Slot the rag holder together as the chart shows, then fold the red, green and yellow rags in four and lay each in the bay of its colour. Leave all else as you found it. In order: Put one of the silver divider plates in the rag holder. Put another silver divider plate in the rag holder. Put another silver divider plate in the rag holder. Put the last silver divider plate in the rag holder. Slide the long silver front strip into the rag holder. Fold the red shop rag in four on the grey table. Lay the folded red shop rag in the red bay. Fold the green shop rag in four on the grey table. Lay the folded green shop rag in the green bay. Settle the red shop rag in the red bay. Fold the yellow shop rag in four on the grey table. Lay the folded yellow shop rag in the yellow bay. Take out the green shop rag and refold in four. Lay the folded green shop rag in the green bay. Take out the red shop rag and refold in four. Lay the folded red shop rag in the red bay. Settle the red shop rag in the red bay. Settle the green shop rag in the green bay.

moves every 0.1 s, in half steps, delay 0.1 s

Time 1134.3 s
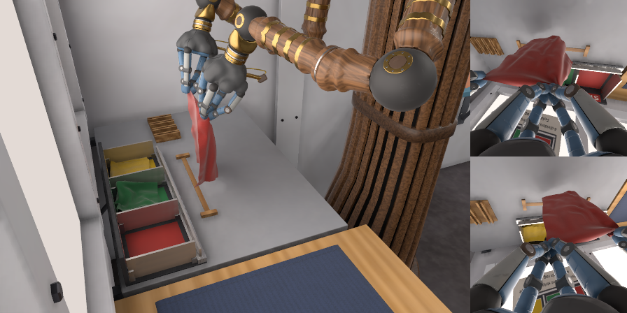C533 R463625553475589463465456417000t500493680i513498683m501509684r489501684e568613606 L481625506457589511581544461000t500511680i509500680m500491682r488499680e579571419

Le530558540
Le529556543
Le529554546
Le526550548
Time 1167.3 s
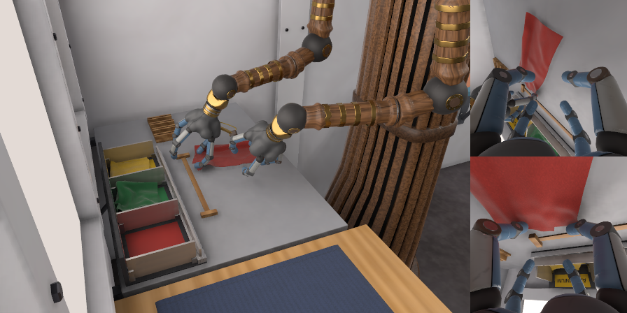C533 R457686551450587500441466426110t500431678i560500679m500560679r440500679e576614612 L511677529461576553589546499079t500550679i550500679m500451678r450500678e642611500

R506472505t500516499i481500496m500481496r519500496
R511468509498498501500t500520497i478500494m500477494r522500494
R522458519496496498500t500499501i503500502m500502502r497500502
R532448526494492492500t500498502i506500504m500506504r494500504
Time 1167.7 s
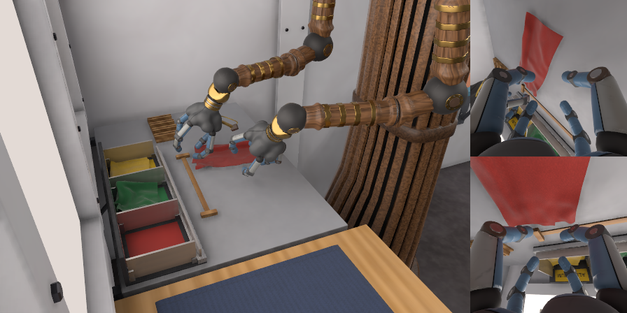C533 R459679553451587498442466426074t500447677i542500675m500541675r459500675e578613616 L511677529461576553589546499079t500550679i550500679m500451678r450500678e642611500

R536462528490486485500t500501502m500509504
R536484524484482480500t500504500r498500501
R535498522481480476500t500505500
R534500521480478475500i496500499m500497499r504500499
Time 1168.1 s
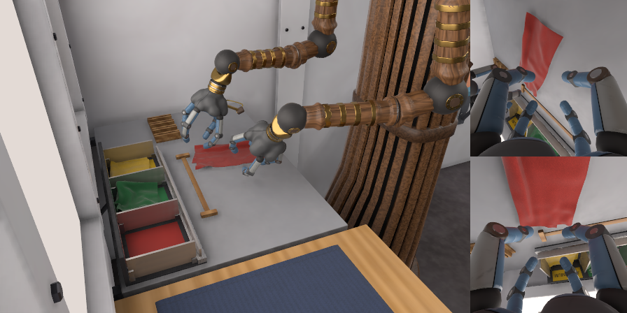C533 R468674559464592484447466422084t500446679i550500679m500550679r450500679e582613623 L511677529461576553589546499079t500550679i550500679m500451678r450500678e642611500

R534498521481476476500t500508498i488500496m500488496r512500496e500498514
R534498521481476476500t500501500i499500500m500499500r501500500
R535500520479478476500t500501500i504500501m500503501r496500501
R534500521479478476500i507500502m500507502
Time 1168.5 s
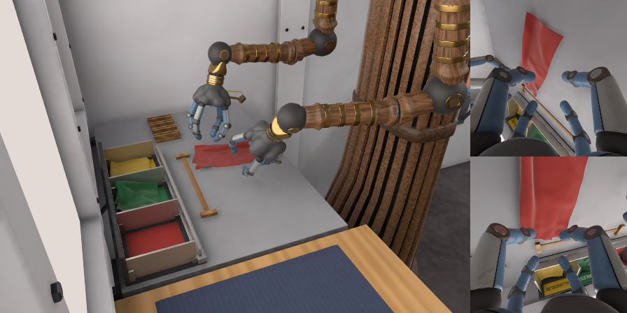C533 R475674562485593466454463419076t500450678i546500678m500546678r454500678e583612625 L511677529461576553589546499079t500550679i550500679m500451678r450500678e642611500

R534500518481478476500 L497498507
R534500518481478476500 L488498518500502500500
R534500518480478475500 L475496534501504502500
R534502518482476474500 L462492548501506502500
